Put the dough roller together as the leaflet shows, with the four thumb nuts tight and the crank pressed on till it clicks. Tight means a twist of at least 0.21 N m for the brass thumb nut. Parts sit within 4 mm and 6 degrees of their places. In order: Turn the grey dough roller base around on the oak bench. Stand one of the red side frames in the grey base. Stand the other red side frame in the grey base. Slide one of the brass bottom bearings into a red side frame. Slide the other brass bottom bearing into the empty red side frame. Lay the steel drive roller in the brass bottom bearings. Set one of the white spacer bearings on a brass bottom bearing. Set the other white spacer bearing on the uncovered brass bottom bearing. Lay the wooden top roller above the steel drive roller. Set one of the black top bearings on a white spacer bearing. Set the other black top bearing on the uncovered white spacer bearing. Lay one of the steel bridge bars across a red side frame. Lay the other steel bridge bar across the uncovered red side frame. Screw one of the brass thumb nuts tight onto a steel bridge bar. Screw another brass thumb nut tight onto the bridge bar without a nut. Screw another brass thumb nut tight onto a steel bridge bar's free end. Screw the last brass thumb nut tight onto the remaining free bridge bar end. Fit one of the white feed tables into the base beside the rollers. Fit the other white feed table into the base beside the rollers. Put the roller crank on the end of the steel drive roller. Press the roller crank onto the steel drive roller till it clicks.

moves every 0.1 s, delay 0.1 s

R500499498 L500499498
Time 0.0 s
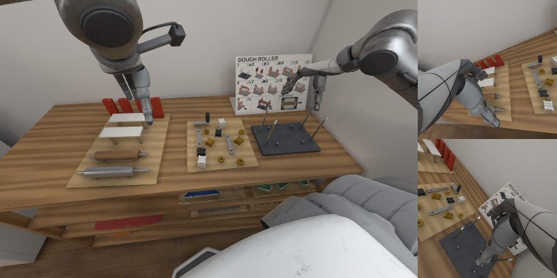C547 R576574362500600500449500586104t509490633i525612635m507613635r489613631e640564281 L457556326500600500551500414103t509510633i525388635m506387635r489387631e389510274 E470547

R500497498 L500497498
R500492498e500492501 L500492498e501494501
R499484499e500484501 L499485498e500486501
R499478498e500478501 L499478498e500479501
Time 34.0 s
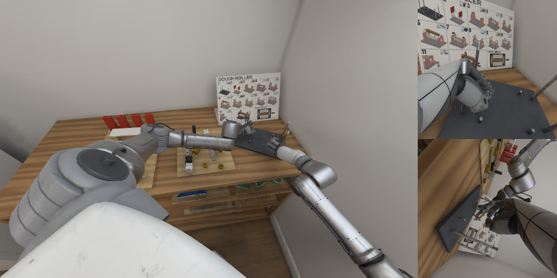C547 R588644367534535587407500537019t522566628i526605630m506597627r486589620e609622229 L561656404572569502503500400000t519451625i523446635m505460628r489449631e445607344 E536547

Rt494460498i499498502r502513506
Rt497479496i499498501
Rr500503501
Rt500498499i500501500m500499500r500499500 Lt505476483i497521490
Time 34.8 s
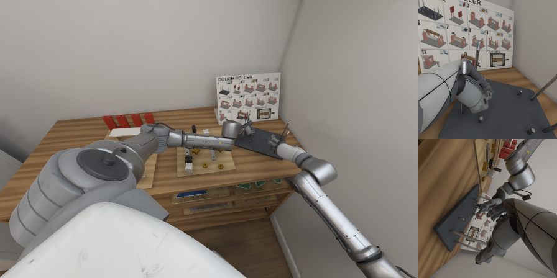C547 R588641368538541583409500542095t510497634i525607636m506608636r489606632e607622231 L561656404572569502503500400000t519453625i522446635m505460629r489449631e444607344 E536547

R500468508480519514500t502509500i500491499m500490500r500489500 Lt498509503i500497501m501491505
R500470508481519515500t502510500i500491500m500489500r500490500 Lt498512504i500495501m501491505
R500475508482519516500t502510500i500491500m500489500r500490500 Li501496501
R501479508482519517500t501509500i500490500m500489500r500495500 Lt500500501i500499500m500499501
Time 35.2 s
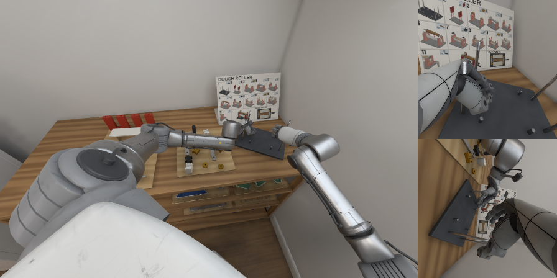C547 R588630371546571554425499566065t512511634i525593635m506592636r489590632e601615249 L561656404572569502503500400000t517463628i525446636m506450634r489449631e445607344 E536547

R502484507483519518500t501503500i500495500m500495500r500496500e495471535 Lt504478493i497511496m499506497
R502487506485519519500t500502500i500496500m500497500e503467529 Lt508462482i494521489m499511493
R503490506487519520500t500508499i500495500m500497499e506467525 Lt508464480i495520488m499510493
R504491506488519521500t500499500i500499500m500499500e503471522 Lt505475487i496516492m500505497
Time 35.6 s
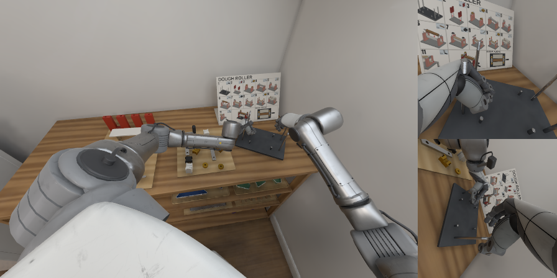C547 R588626373537589526443499582052t513517634i525586635m506585636r489585632e600606259 L561656404572569502503500400000t518455627i525449635m505454632r489449631e445607344 E536547

R504491506490519522500t500499500i500499500e503474518 Lt503485492i497513494m500501500
R504491505491519523500i500501500e499480515 Lt502493496i499509497m500498502
R505492504493518523500e499484511 Lt500501499i499504499m501496502
R504492504495518523500e502486507 Lt498509502i498497501m501494503
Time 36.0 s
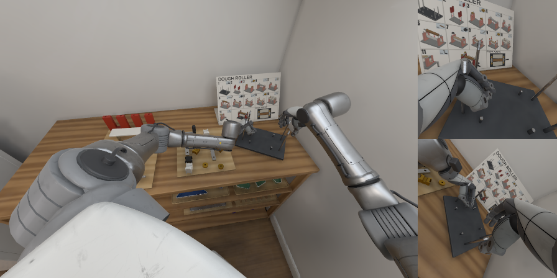C547 R588623375511599504467500595050t513518634i525583635m506584636r489584632e601596266 L561656404572569502503500400000t519452627i528448635m505456631r489449631e445607344 E536547

R505493503497519523500e503492503 Lt498511502i500495501m501494503
R505495503498519524500e498500501
R505499502499519525500 Lt500502501i499500500m500499501
R505503503501519524500e500509494 Lt504479493i497511496m499506497
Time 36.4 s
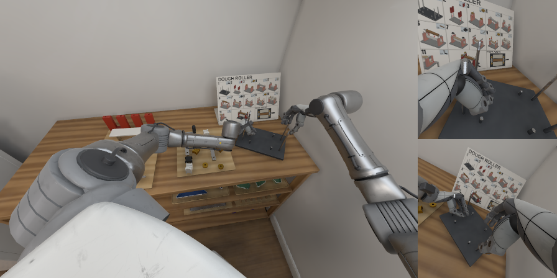C547 R588620377474596500497500600050t513518634i525584635m506584636r489584632e602595266 L561656404572570502503500400000t517464629i525447635m507450634r489449631e445607344 E536547

R504508503503519524500e502514489 Lt508462482i494521489m499511493
R505511502504519524500 Lt508464480i494520488m499510493
R504516501505516521500 Lt505475486i495516491m500505496
R502520501505514517500e496520488 Lt503486492i496514494m500501500
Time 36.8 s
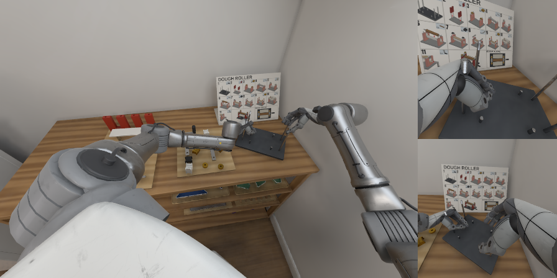C547 R589623380447584511521500598050t513518634i525584635m506584636r489584632e602600262 L561656404572570502503500400000t519452627i525447635m505457630r489449631e445607344 E536547

R501526501504510512500e497515489 Lt501494496i498510496m500497502
R501530499503507508500e494513494 Lt500502499i499505498m501495503
R500533499 Lt498508502i500498501m501493504
R500535498501502502500 Lt498511502i501495502m501493504
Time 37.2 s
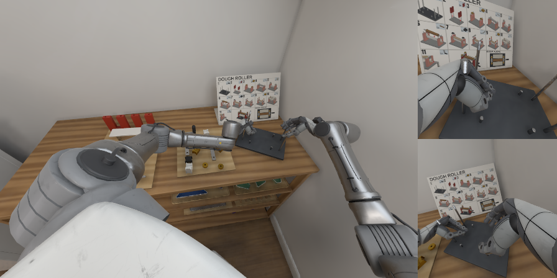C547 R589632381435572524535500594050t513518634i525584635m506584636r489584632e600608257 L561656404572570502503500400000t518455627i526449635m505456630r489449631e445607344 E536547

R500533498
R500532498500500500500 Lt500502500i499500500m500499501
R500526498 Lt504479493i496513495m499506497
R501520498 Lt508462482i493524488m499511493
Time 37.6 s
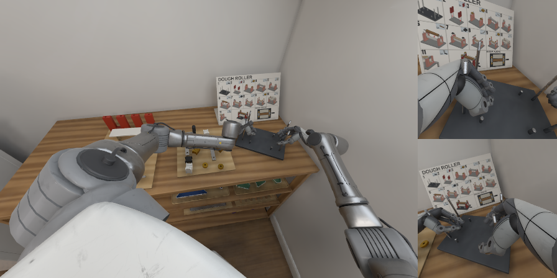C547 R589647381434570526536501593050t513518634i525584635m506584636r489584632e596611257 L561656404572570502503500400001t517465629i526445636m506450634r489449631e445607344 E536547

R500512498 Lt508464480i494522487m499511493
Lt506473485i494519490m500506496
Lt504483490i496516492m500501499
Lt502491494i498512495m500498501
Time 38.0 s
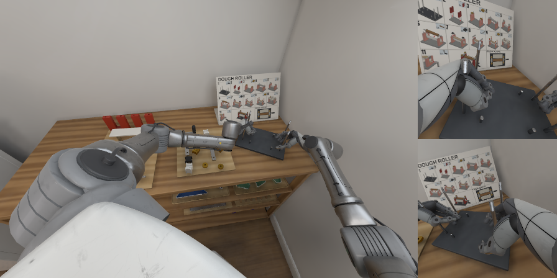C547 R589653381434570526536500593050t513518634i525584635m506584636r489584632e594612258 L561656404572570502503500400000t519451627i525446635m505458630r489449631e445607344 E536547

Lt500499498i499508498m501496503
Lt499506501i500502500m501494504
R500498498 Lt497513503i500496501m501492504
R499497497
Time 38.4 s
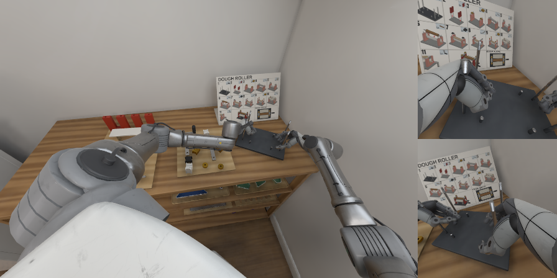C547 R589653381434571526536500593050t513518634i525584635m506584636r489584632e594612258 L561656404572570502503500400000t518455626i526447635m506456631r489449631e445607344 E536547

hold
Lt502490498i498508498m500503499
Lt506470488i494519492m499509495
Lt509459478i492525486m498512492
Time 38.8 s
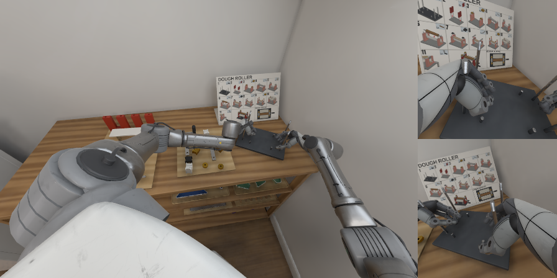C547 R589653381434571526536500593050t513518634i525584635m506584636r489584632e595612257 L561656404571570502503500400000t517462629i527446636m507450634r489449631e445606344 E536547

Lt507468482i494521488m498509494
R498499498 Lt505478488i496518491m499506497
R496499497 Lt503487492i497514494m499502499
R495499497 Lt501494496i498509497m499500500
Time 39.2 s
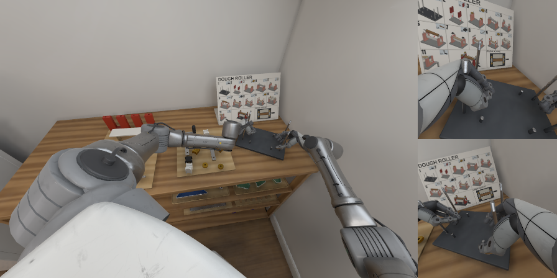C547 R588653381434571526536500593050t513518634i525584635m506584636r489584632e594612257 L561656404571570502503500400000t519452627i525447635m506454632r489449631e445607344 E536547

R494498497 Lt500503500i498503499m501497502
R494499497 Lt498510502i498497501m501495503
R494499496 Lt498511503i500496501m501495503
R495499496
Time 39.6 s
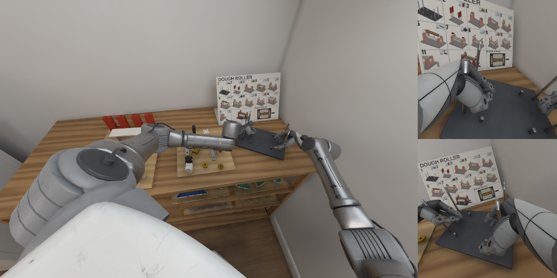C547 R586653381434571526536500593050t513518634i525584635m506584636r489584632e594614257 L561656404571570502503500400000t518456627i526448635m506453633r489449631e445607344 E536547

R495499497 Lt500502501i500499500
R495499497 Lt504480493i497510496m499505497
R494499497 Lt508463483i495519490m499510493
R494499497 Lt508462479i494520488m499511493
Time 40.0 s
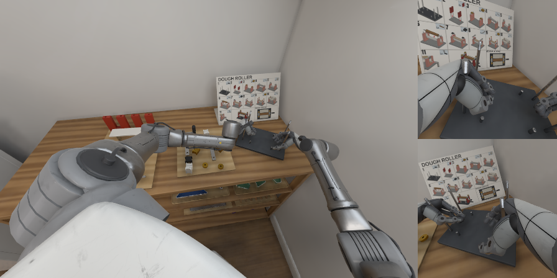C547 R584653380434571526537500593050t513518634i525584635m506584636r489584632e593615256 L561656404571570502503500400000t517460629i525451634m506451634r489449631e445606344 E536547

R492499497 Lt506473485i496517491m500506496
R500499498 L500498498500500500500t503484491i497515493m500502499
R502499499 Lt502492495i499511496m500498501
R501499499 Lt500500498i503507498m501496503
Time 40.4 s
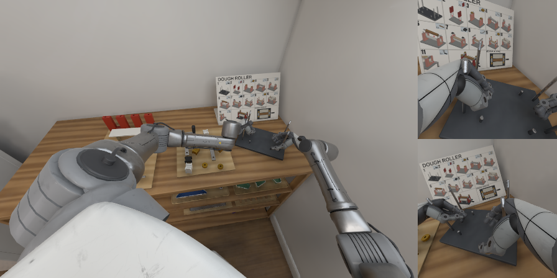C547 R583653379433570525536501593050t513518634i525584635m506584636r489584632e592615255 L560656404572570502503500400000t519452628i522445636m505456630r489449631e444607344 E536547

Lt499507501i504501500m500494504
Lt498511503i501496501m501493504
hold
R499499496501500499500 Li500497500m500495501r500496500
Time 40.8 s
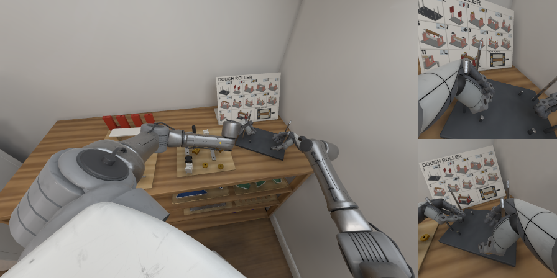C547 R584653380434570526536501593050t513518634i525584635m506584636r489584632e593615255 L561656404572570502503500400000t518459628i526446636m506452634r489449631e444607344 E536547

R498499492 L501499499t503485495i498507497m499502498
R496499489500501499500 L502499501t507466484i495517491m499508494
R494499489500502499500 L503498503t498510502i501495502m501498501
R493499490500502499500 L504498504500501501500t498513503i501499501m501496503r500503500
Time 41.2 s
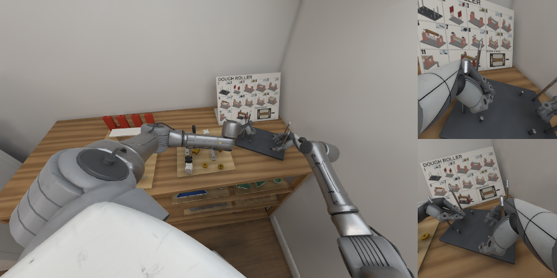C547 R583653377434571526537500593050t513518634i525584635m506584636r489584632e593618252 L561656404572570502503500400000t518455628i524448635m505452632r489445631e445607344 E536547

R491500488501504499500e498511488 L504498505500502501500m501496502
R488500487501505498500i500497500e497513485 L503498505500503501500t501497499i499505498m500501499
R486500486502507497500e494516484 L503499505499503501500t505474491i495515494m499507496
R484501487503508497500i501493500e489519483 L503499504498504502500t509459480i492523487m499512493
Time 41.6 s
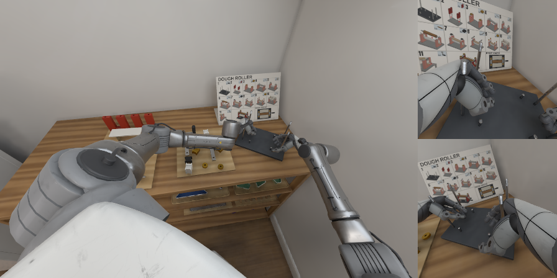C547 R582652375434571526540503592052t513518634i525588635m506584636r489584632e594619249 L561656405572569503502502400003t516468631i525449634m507448634r489448631e445607343 E536547

R482501488505508497500i501492500e487520483 L503499504497505502500t507466483i494519489
R481501489505508496500i500491500e484520485 L503499504497506503500t505478489i495516492m500504498
R481502490505508495500i500490501e482519485 L502499503496506503500t503487494i496512494m501500500
R481502490505509495500i500489501e481519487 L503499503496506503500t501495497i498509496m501498501
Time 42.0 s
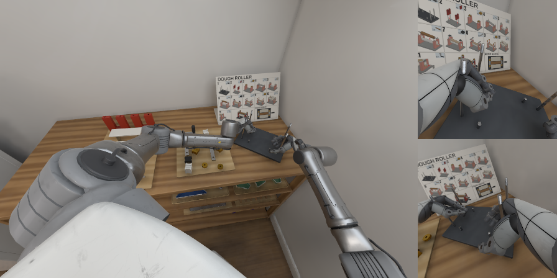C547 R579652372436570530547505588052t513518634i525588635m506584636r489584632e593622245 L561656407573568502499504400000t518456628i524450634m505455631r489448631e444608343 E536547

R481501491505508495500i500489500e481518487 L503499503496506503500t500502499i500503499m500496502
R482501492504507495500i500489500e482516490 Lt498509501i502497501m500494503
Ri500489500 Lt498510502i502494502m500494503
R488501495 Lt499507502
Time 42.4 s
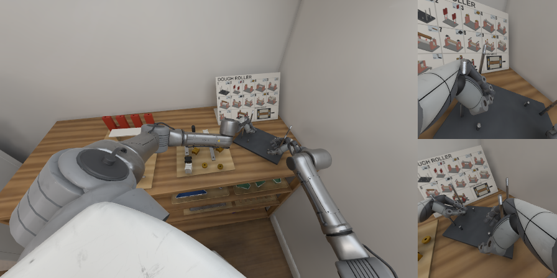C547 R576652371438570535554505584050t513518634i525585636m506584636r489584632e591626242 L561656408573568499496504400000t517463629i524452633m506450633r489448631e444607344 E536547

Lt503485496i498505498m500504498
R490501496504502496500i500493499 Lt507465486i495516491m499510494
Ri500495499 Lt509459479i493521487m499512493
L502499499t506472487i495517490m500506497
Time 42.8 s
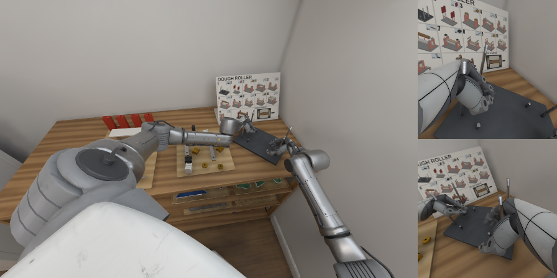C547 R575652370439570537555504584048t513518634i525580636m506584636r489584632e590627241 L561656408573569497494502400000t517460628i524452633m505452632r489448631e445605345 E536547

Ri500498500 Lt503483492i496515492m501501499
Ri500499500 Lt502491496i498510495m501499501
Ri501500500 Lt500498499i499506498m501498502
R494500498502501497500 L502498498500501502500t499506501i499500500m500497502
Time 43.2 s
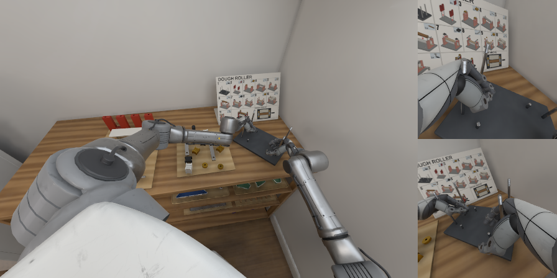C547 R575653370440570538555502583048t513518634i525580635m506584636r489584632e589628241 L561656408572569495493500400000t518456628i527451634m506453632r489449631e446603346 E536547

R493500497502502497500i500501500 L502498498500502502500t498512503i499494502m500493503r500498500
R490500496501504498500e492505498 L502498498500502501500i500496501m500496502r499500500
R487500494501506498500i500501500e491506497 L501498498501503501500t499505502i501497501r500501500
R485500493501506498500e487508496 L501498498501503501500t503482495i497509496m499506498r500501500
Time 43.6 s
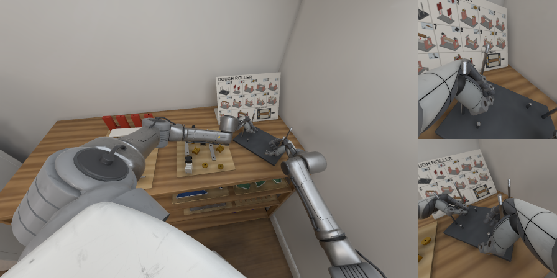C547 R574653370441570540558501582049t513518634i525583635m506584636r489584632e588629240 L562656408572569493491499400001t516467631i525449635m506448634r489448631e446602347 E536547

R482500493501507497500e482510496 L500498498501504501500t507463484i494518490m499511494
R479500492502508497500i500495501e479512496 L500498498500504501500t509460478i493520487m499512493
R476500491503509496500i500493501e476513495 L500498499500504502500t506471485i495516490m500506496
R475501491503509496500i500491500e474514495 L499498499500504502500t504482491i496513493m499503498
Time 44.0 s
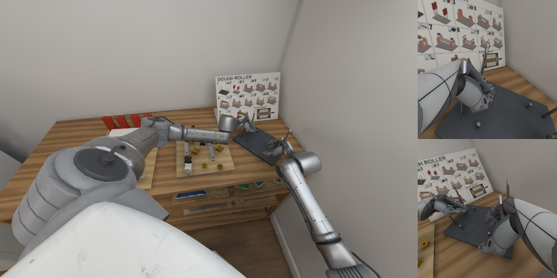C547 R571652369444570543564504577052t513518634i525589635m506584636r489584632e585630238 L561656408572569490486501401000t518456629i525451634m506455632r489449631e444601347 E536547

R474501492503509495500i500490500e473513496 L499498499499505501500t502491495i497509495m500499500
R474501493503509495500i500490500e473512497 L499498499499506501500t500499499i499506498m501497502
R473501494503509495500i499490500e472511498 L499498500499505501500t499507501i501501500m501495503
R473501495503509495500i499490500e473510499 L499498500499505502500t498512503i501497501m501494503
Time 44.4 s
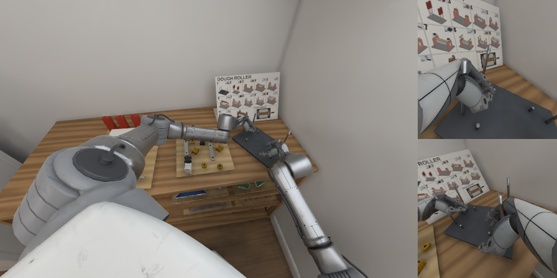C547 R566652367448570549571504570051t513518634i525586635m506584636r489584632e580633237 L561656408571569487481501402000t518457628i525449634m505455631r489449631e444600348 E536547

R473501496502509494500e475508500 L499498500499505502500i501497501
R474501497502508495500e477506502 L499498499499505501500t501495499i500502499m500501500
R474501498502507495500e479505503 L499498499499505501500t506472490i496513493m499508496
R475500498502506494500i501493500e482503503 L499499499499505501500t509458479i493521487m499512493
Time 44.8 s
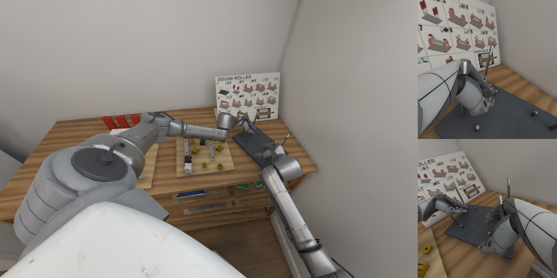C547 R562652366453570554578504562049t513518634i524583636m506584636r489584632e575636236 L561656408570569484476502403000t516467631i525451634m506450634r489449631e444597350 E536547

R476500498502506494500e486502504 Lt507467482i494518488m500509494
R479500499e489501505 L499498500498503501500t505478489i496517491m500504498
Ri500494499e491501505 Lt503488494i497512494m500500499
Lt501496497i498508497m500498501
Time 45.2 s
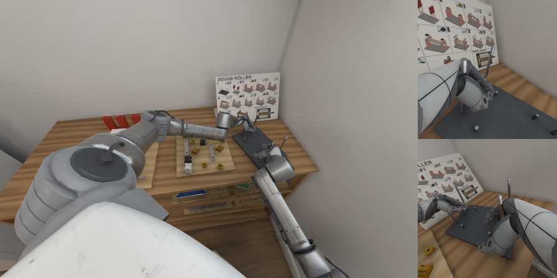C547 R559652365457570557582504557049t513518634i525582636m506584636r489584632e573636236 L561656408570569481472501404000t518455628i525449634m506456631r489449631e445596351 E536547

Lt499504500i499502499m500496502
Ri500497500 L498498499t498512503i499497501m500494504
R489500501i500499500 Lt498512503i500496501
R490500501500501496500 Lt498509503
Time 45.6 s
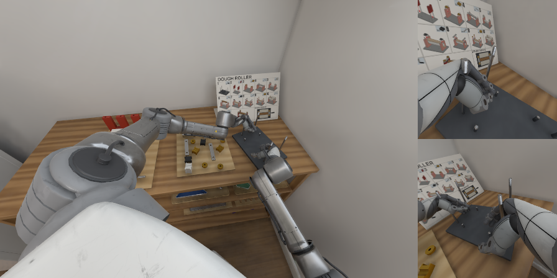C547 R558652365458570558582502557048t513518634i525580635m506584636r489584632e573637236 L561656408569569479471500404000t517459628i526449634m506453633r489449631e446594352 E536547

Ri501500500 Lt502491498i499502499m500499499r500496500
Lt506470489i496514493m500505495
Ri500500501 Lt509458478i494523487m499510493
Lt506470484i493516491m499508495
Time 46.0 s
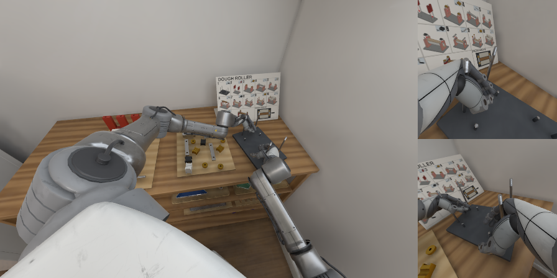C547 R557653365459570559583502556049t513518634i525581635m506584636r489584632e572637236 L561656408569569478470500405000t518457628i527450634m506451633r489446631e446593352 E536547

R496499500i499500500 Lt505479488i494513493m499505497
R499498500e507496505 L498497498t502490494i498506496m498498499r500496500
R504496499e515493505 L496493497t499508501i503491501m499487502r500490500
R509492499500500499500i501501500e523490505 L494486497t496519504i504482503m500484503r500491499
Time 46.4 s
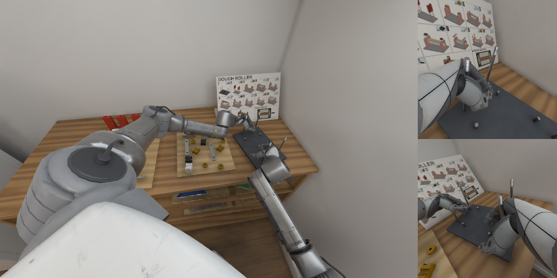C547 R557652366460570559583501556049t513518634i524582635m506584636r489584632e575636237 L561656408569569478470499405000t519451627i524445635m506451631r489442631e446592352 E536547

R512487498e529486506 L494479496500500499500i503482503m500482504r500489500
R512480498e535482508 L495472497t497513504i500490501
R510471498500500500500i500501500e536478511 L496465498t499505502m500494501
R507462498e529479513 L497460498t500501502i499501499r500499500
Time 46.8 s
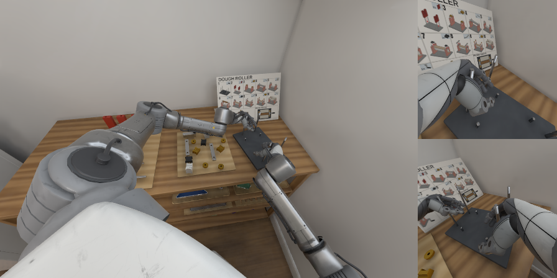C547 R561648366460570559583500556049t513518634i525583635m506584636r489584632e585632238 L559649407569569479471500404024t515470631i527427637m506432635r489431631e442588354 E536547

R505455498e520481514 L498456498500500500500t500499501
R503450498e514482516 L498453498t500498501i499501499
R502449498e511482517 L498453498
R501455498e508484517 L499459498i500501500
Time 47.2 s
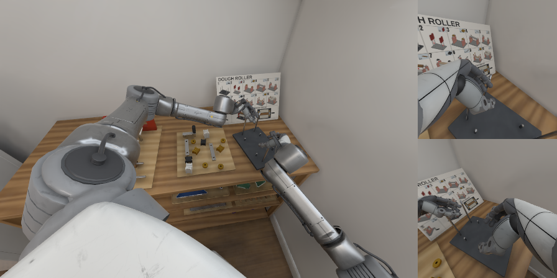C547 R564631365460570559583500556050t513518634i525584635m506584636r489584632e594624243 L558631407570569479471500404025t515471633i526428636m506430635r488430631e438574358 E536547

R501465499e506486514 L499469498t500499500i500501500
R501480499 L500483499
L500493499
Lt500499501i499501500
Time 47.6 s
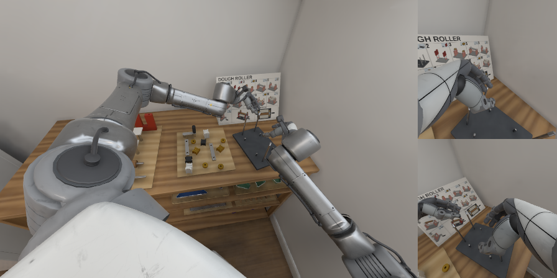C547 R564617365460570559583500556050t513518634i525584635m506584636r489584632e596619248 L558619408569569479471500404024t515470634i525429636m506430636r488430631e436563359 E536547

hold
R500499498
Li500500499
hold
L501498497
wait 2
